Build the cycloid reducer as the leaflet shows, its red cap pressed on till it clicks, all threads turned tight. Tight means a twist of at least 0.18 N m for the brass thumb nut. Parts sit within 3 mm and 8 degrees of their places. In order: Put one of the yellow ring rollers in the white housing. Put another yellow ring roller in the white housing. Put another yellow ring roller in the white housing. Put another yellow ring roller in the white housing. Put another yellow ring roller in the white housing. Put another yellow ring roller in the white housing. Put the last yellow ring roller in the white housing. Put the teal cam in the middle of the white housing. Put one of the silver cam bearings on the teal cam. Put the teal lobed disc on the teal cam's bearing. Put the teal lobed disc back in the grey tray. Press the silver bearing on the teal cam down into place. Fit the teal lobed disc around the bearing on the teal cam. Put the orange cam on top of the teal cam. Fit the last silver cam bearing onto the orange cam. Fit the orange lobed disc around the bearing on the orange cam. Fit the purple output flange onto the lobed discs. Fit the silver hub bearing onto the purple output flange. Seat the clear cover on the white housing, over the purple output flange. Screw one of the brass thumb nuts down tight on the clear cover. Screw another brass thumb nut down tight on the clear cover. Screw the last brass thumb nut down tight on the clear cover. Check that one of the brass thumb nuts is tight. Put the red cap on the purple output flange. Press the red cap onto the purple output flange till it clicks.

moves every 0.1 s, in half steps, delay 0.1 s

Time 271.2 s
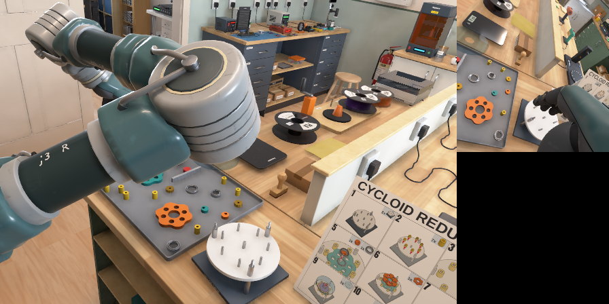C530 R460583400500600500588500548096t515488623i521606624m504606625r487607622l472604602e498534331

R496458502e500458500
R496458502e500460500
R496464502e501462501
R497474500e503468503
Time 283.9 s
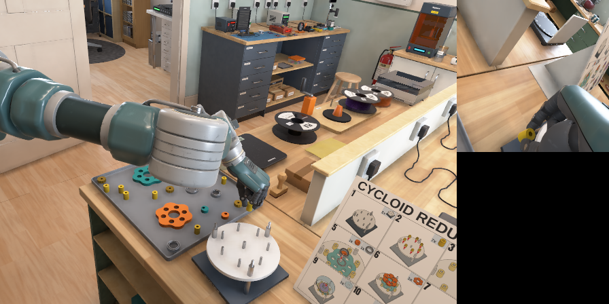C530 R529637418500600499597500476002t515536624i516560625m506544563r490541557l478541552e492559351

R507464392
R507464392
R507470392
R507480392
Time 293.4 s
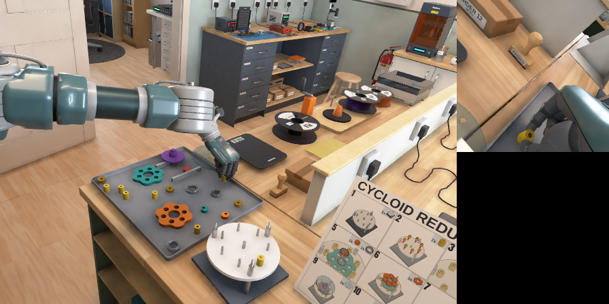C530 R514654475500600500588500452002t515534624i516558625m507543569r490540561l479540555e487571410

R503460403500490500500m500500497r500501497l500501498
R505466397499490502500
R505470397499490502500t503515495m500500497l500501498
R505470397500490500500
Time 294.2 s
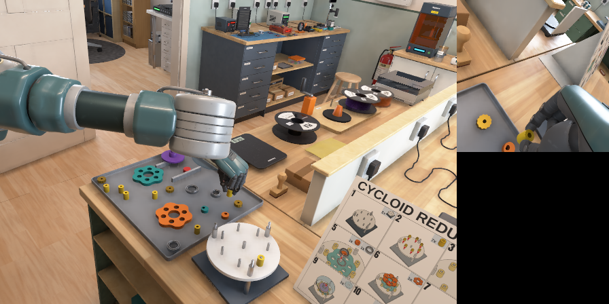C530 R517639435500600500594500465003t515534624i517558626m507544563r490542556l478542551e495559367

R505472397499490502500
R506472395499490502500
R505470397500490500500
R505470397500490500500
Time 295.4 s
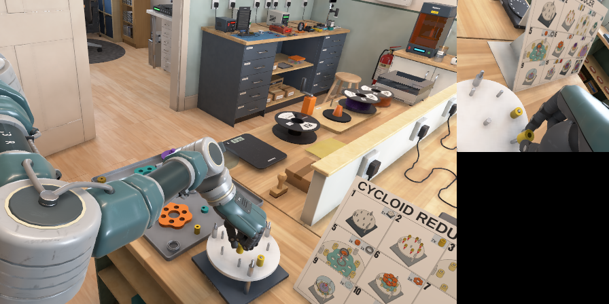C530 R522631378500600500599500484003t515534624i517558626m507545563r490543556l478542551e462564308

hold
R498498501
hold
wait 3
R498502499499500496500t504515495
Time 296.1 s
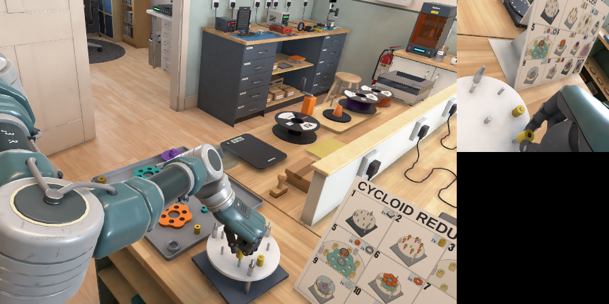C530 R522633378500600500599500484003t515534624i517558626m507545563r490543556l478542551e462563309

R498506499498500491500
R496508499498500493500
R496508501
R498510501
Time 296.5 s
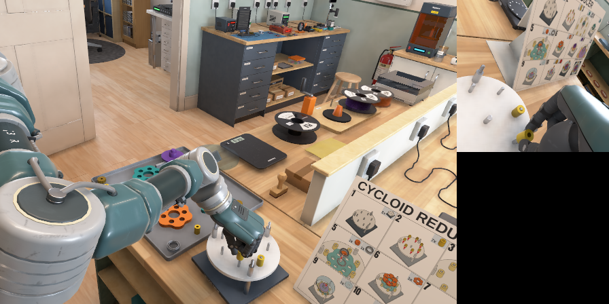C530 R522635377504600499599496484003t517534624i517558626m507545563r490543556l478542551e462563309

R498510499
R498510499
hold
Rt501514496
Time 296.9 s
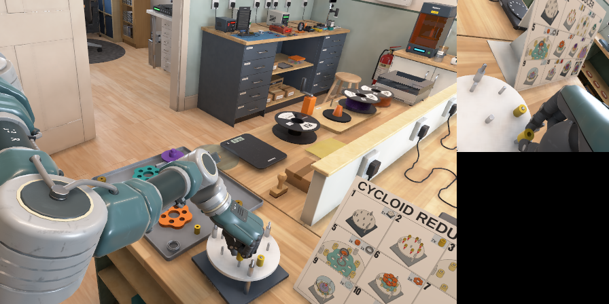C530 R522635378505600499599495484003t517534624i517558626m507545563r490543556l478542551e462563309

hold
hold
hold
hold
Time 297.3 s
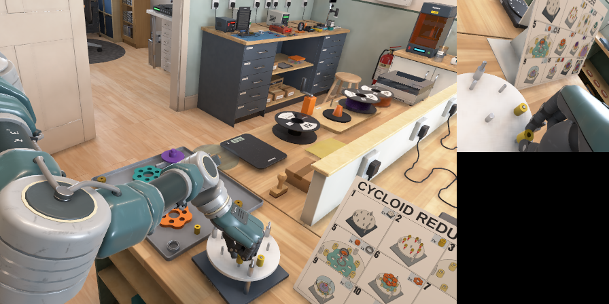C530 R523637377504600499599496484003t517533624i517558626m507545563r490543556l478542551e463563309

R497496503
hold
hold
hold
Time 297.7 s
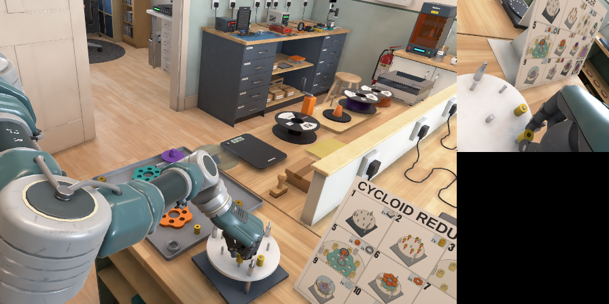C530 R523636378504600499599496484003t516534624i517558626m507545563r490543556l478542551e463563309

R496504499
R496512499
R496516499
R498516501
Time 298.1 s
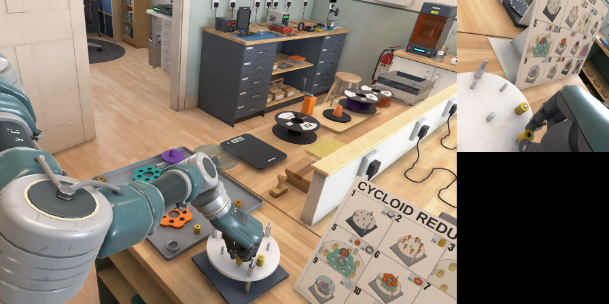C530 R522638377504600499599496484003t516534624i517558626m507545563r490543556l478542551e463563310

R498512501
R498508501
R496504501
hold
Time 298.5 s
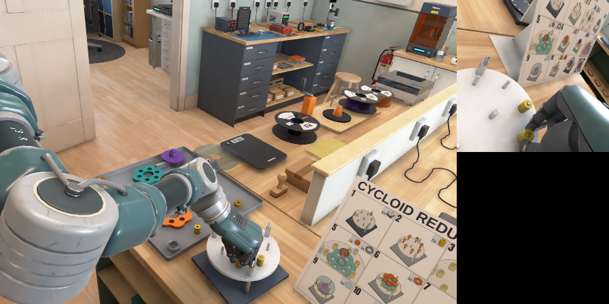C530 R522640377504600499599496484003t516534624i517558626m507545563r490543556l478542551e464563310

hold
R498498501t501507498i500492497
Rt500499500i500499500
R498496501i500501500
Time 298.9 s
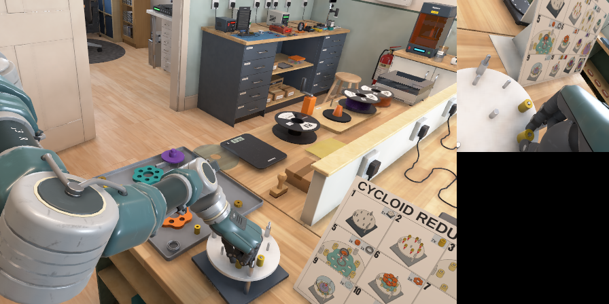C530 R522640377504600499599496484004t516534624i516559626m507545563r490543556l478542551e464563310

R498492501t500498500i501501500
R494474505t500498500i500502500
R488454513t500497500i500502500
R471444533t500493500i499508499m500498503r500498504l500499503
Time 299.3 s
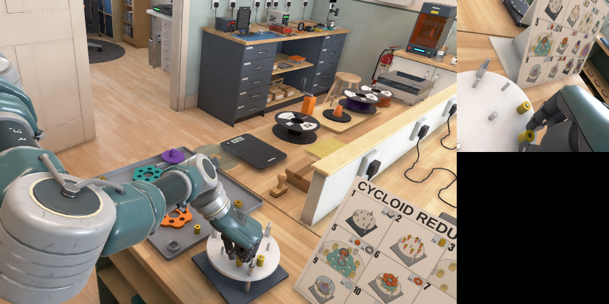C530 R522637378504600499599496484008t516531625i516562626m507545563r490543556l478542551e464563310

R453446555t500495500m500499504
R438466576i499505499m500499508r500498507l501498506
R431488586499500502500i499501500r500500504l501499503
R426504589m499500506r500500504l500500502
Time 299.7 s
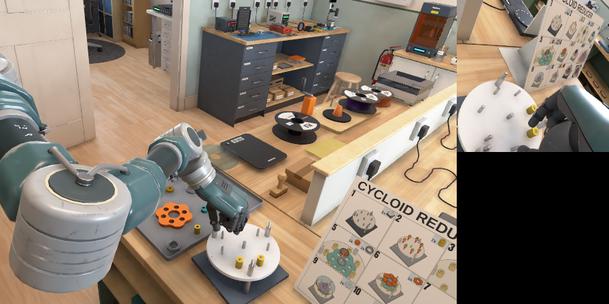C530 R512628390504600499599495484015t515526625i515568625m507544569r490541561l478540555e468562313

R426510591501500502500i500499500m499500502r500500502l500500502
R424514590501500502500m500500502r500500502
R424514590m500500502r500500502
R424514588499500502500l500500502
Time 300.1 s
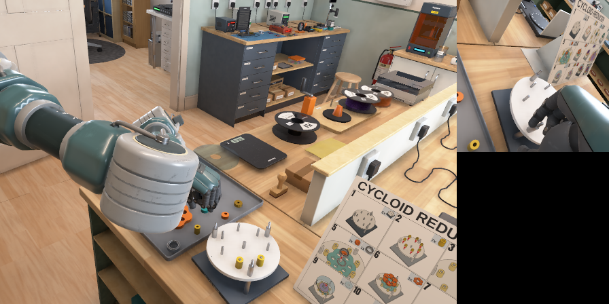C530 R497631409503600499599497484015t515525625i515568625m506544572r490541564l478540558e483560331

R424514588r500499501
R424514590501500502500e543484646
R424514590e529482650
R426510591499500502500l501499500
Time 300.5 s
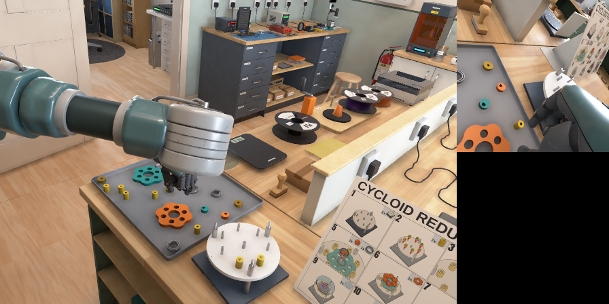C530 R482634427502600500599498484015t515525625i515568625m506543574r490540566l478540559e494560360

R425516586499500504500
R430528582
R437542571501498502500e480524611
R456552550e482514582
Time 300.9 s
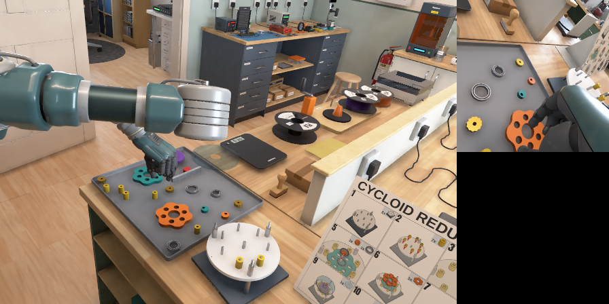C530 R467639444500600499599500484015t515525625i515568625m506543574r490540566l479539559e494563389

R478552527e486516548
R492536506
R496514499
hold
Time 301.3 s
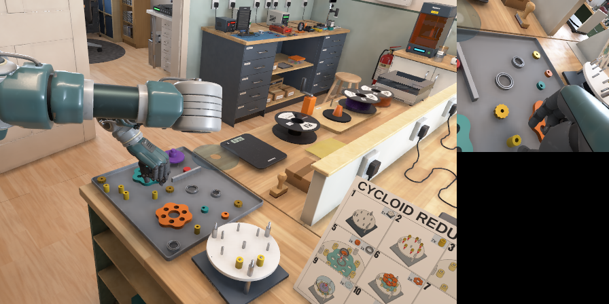C530 R463648450499600500599501485015t515525625i515568625m506543574r490540566l479539559e491567401

hold
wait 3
R499500498
hold
R498500499
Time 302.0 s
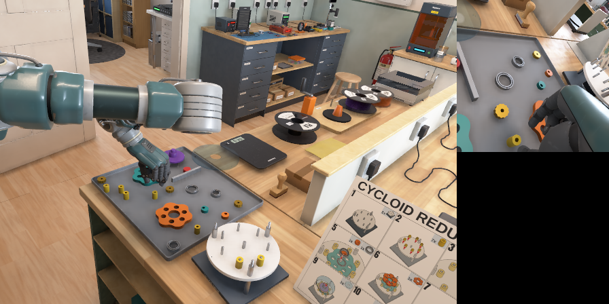C530 R463648449499600500599501485015t515525625i515568625m506543574r490540566l479539559e491567401

hold
hold
R498514499
R498530499
R498538499501502498500
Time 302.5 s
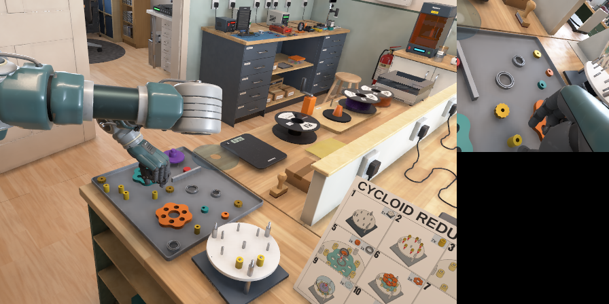C530 R463650449499600500599501485015t515525625i515568625m506543574r490540566l479539559e491567401

R498538499
R498530499
R498522499
R498510499
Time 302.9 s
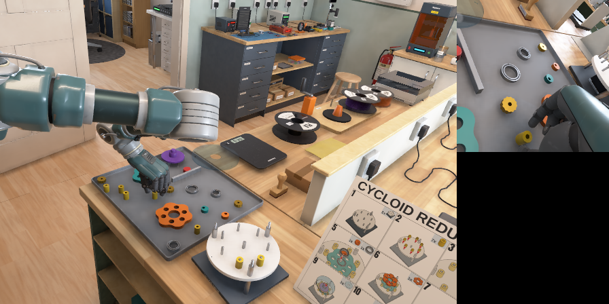C530 R463657449500600500599500484015t515525625i515568625m506543574r490540566l479539559e490572402

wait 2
Rt500503500i500498500
Rt500506500i500495500
hold
Rt499505500i500495500
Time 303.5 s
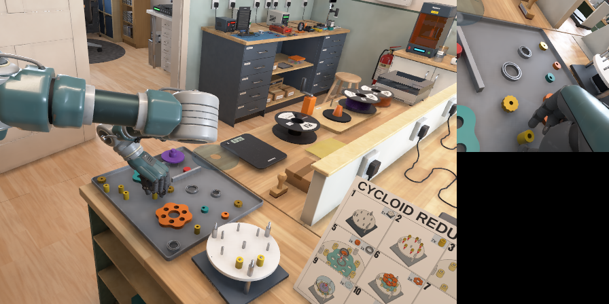C530 R463658449500600500599500484012t516528625i515566625m506543574r490540566l479539559e490573403

Rt499505500i500495500
Rt499505500i500495500
Rt500505500i500495500
Rt501504499i501496499
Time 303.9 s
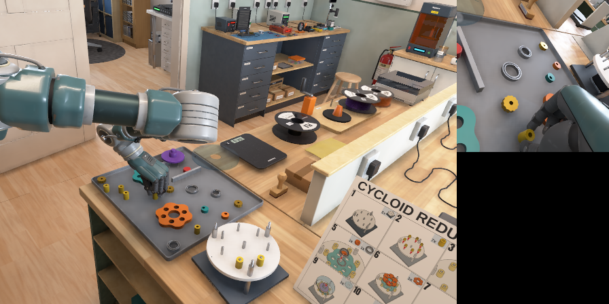C530 R463658449500600500599500484004t515533625i515561626m506544574r490540566l479539559e490573403

Rt501509497i501491497m500500498r500501498l500501498
Rt502514495i503486495m500500497r500500497l501500497
R498496499i502486495m500500497r500500497l501500497
R506476495t501515495i502485495m500500497r500500497l501500497
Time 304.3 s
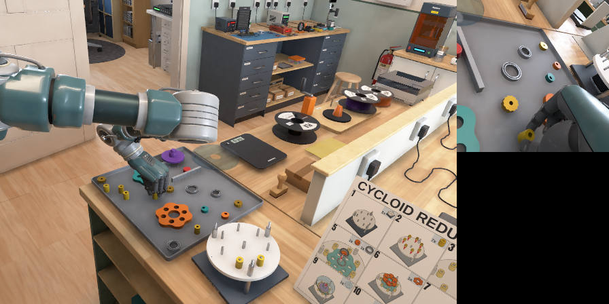C530 R463658449500600500599500484002t515535625i516560626m506544572r490540564l479539558e490573402

R517454486m500500497r500500497
R539444468500498500500m500500497r500500497l500500498
R561448447500496500500t502515495m500500497r500500497l500500498
R579458436500494500500
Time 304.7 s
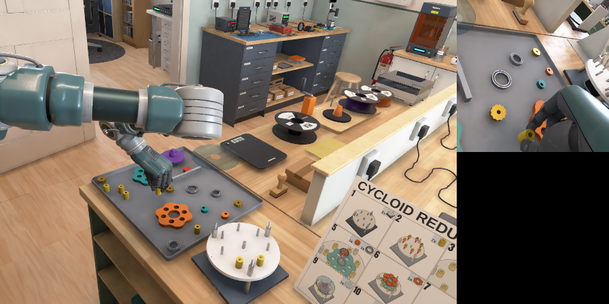C530 R467650446500600500599500484002t515535624i516559626m506544569r490540561l479539555e493567396

R585464431500494500500m500500497r500501497l500501498
R587468432500494500500
R587468432498494499500
R584468433498494499500m500500497r499501499l500501499
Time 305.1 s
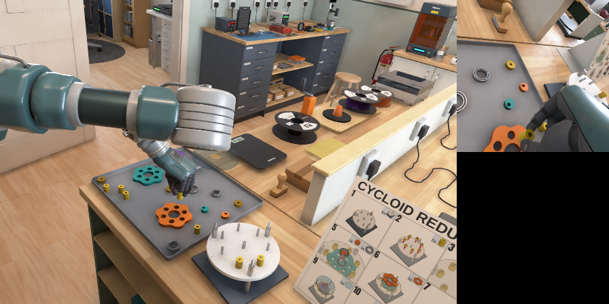C530 R485643432499600500599501488002t515535624i516559626m506544566r490541557l479540552e495558370

R584468433501494498500e466500367
R587468432501494498500e457504375
R587468430501494498500m500501499r500502499l500501499
R587466432500494500500
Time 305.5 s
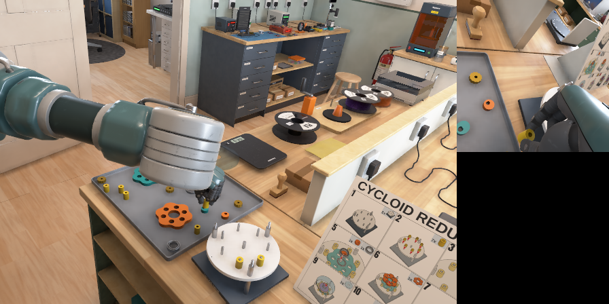C530 R504636418500600500600500493002t515535624i516559626m507544563r490541557l478541551e489557343

R586468433500494500500
R588466434500494500500
R586470433501494498500
R584480433501494498500
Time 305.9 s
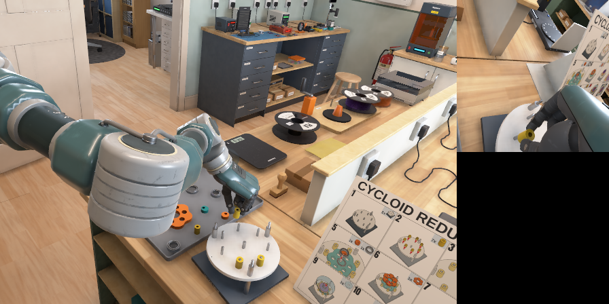C530 R522630404499600500600501497002t515535624i516559626m507545562r490543556l478542551e479558326

R577496435499494498500
R555522456
R528540477
R508532494
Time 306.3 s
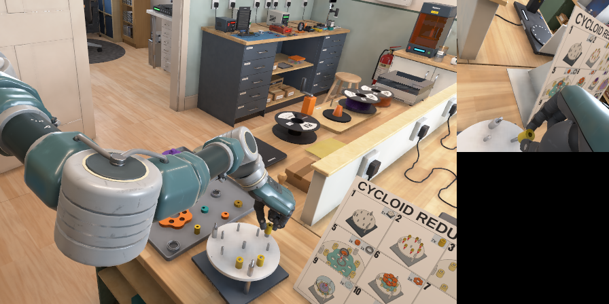C530 R539629392500600500600500501002t515535624i516559626m507545562r490543556l478542551e474560320

R499514498500500500500
R496500499
hold
hold
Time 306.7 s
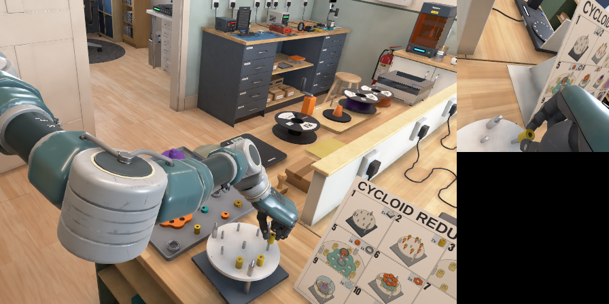C530 R540634391500600500600500501002t515535624i516559626m507545562r490543556l478542551e475560321

hold
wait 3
R493500502499500496500
R491504504498500491500
R491506502
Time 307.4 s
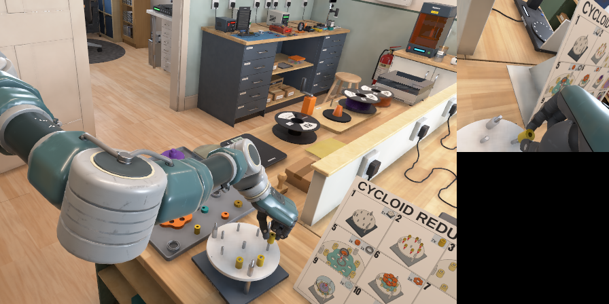C530 R540633391501600500600499501002t515535624i516559626m507545562r490543556l478542551e475560321

R496506501
R498508501
R498510501
hold
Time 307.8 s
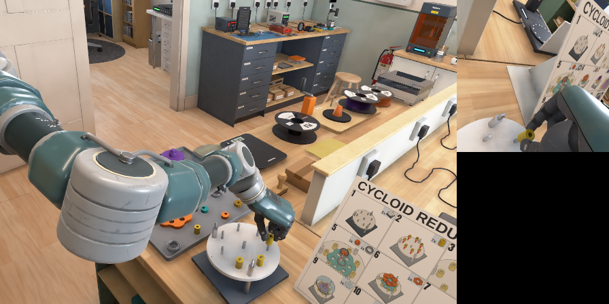C530 R539635391504600499600496501002t515535624i516559626m507545562r490543556l478542551e475560321

R496502499
hold
hold
R498506501
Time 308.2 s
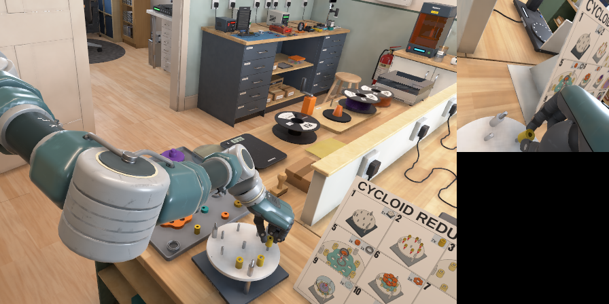C530 R539636391504600499600496501002t515535624i516559626m507545562r490543556l478542551e475560321

R498512501
R498516499
R498516499
R498512499
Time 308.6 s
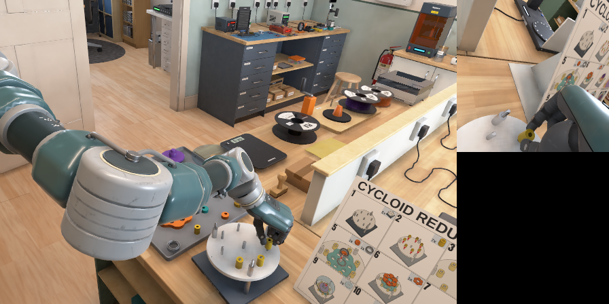C530 R539639391503600499600497501002t515535624i516559626m507545562r490543556l478542551e476560322

R496508501
hold
hold
R498500499
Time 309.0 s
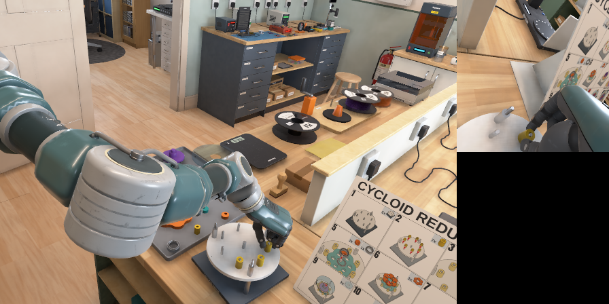C530 R539641391504600499600496501002t515535624i516560626m507545562r490543556l478542551e477560323

hold
Rt501511497i502488496
Rt501504499i501496499
R496498499t500499500i500501500
Rt500499500
Rt500498500i500502500
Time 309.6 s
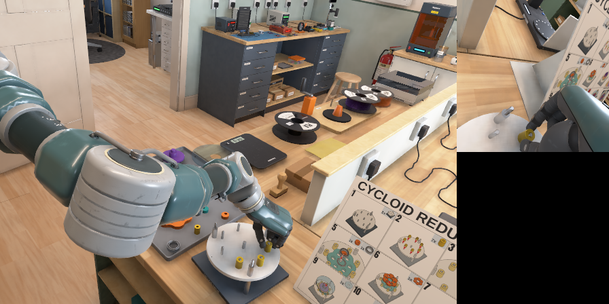C530 R539641391504600499600496501004t515534625i516561626m507545562r490543556l478542551e477560323

R498498501t500498500i499502500
Rt500494500i499505500m500500502r500499501l500499501
Rt500493500i499506500r500499502
Rt500495500m500499507r500498506l500499504
Rm500499508r500499504l501497505
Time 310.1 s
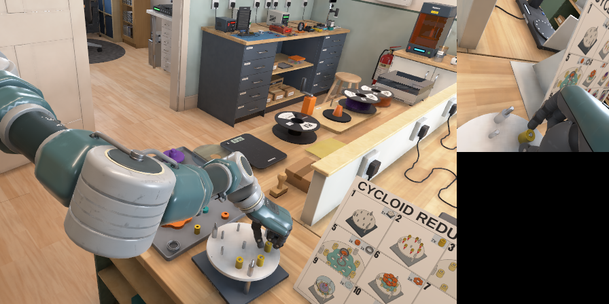C530 R539641391504600499600496501012t515528625i515566626m507545564r490542557l478541551e477560323

Rr500499507l501498506
Rm500501503l500500503
Rm500500502r500499504l500501503
Rl501500502
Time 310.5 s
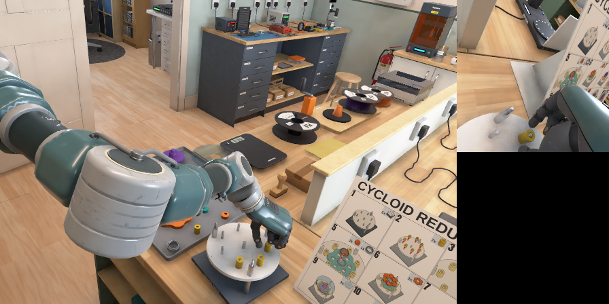C530 R539641391504600499600496501015t515526625i515569626m507544571r490541564l478539557e477560323

Rl501500501
Rm499500502l501500501
R496494501
R486476506
R473460515
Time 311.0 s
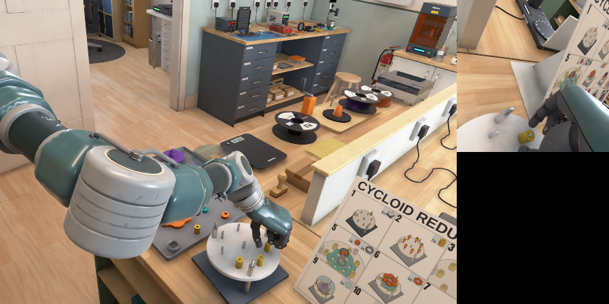C530 R539640391504600499600496501015t515526625i515569626m506544574r490540566l479539559e477560323

R445464532
R418478547500502500500
R400492556
R397500560501502502500
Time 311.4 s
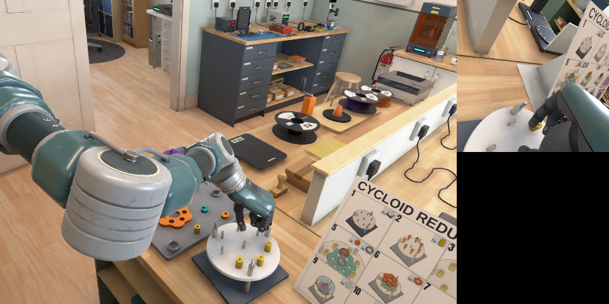C530 R527634398504600499600496500015t515526625i515569626m506544574r490540566l479539559e476560322

R397504560501502502500
R398504558499504502500
R396504557
R396504557499502502500
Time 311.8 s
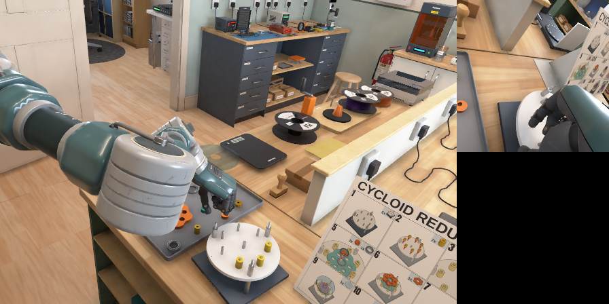C530 R506635410503600500600497498015t515526625i515569626m506544574r490540566l479539559e482560330

R398502558501502502500
R398502558e546482613
R398504558499502502500e541482631
R397502560
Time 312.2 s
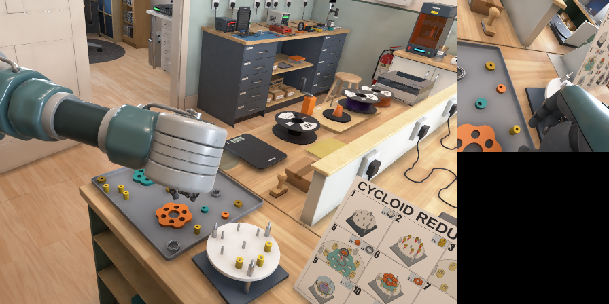C530 R485636422502600500600498497015t515526625i515569626m506544574r490540566l479539560e491560350

R396506557499504502500
R396504557e504524643
R396504557499504502500e491508654
R397504560e476484662
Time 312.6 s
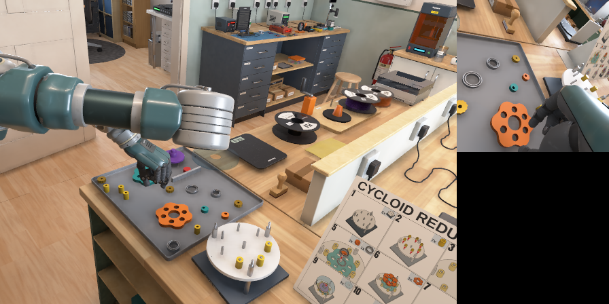C530 R464637434501600500600499495015t515526625i515569626m506544574r490540566l479539560e495562380

R403516555501502502500e458476657
R413532548e450486635
R441548531499502502500e459504598
R470550516
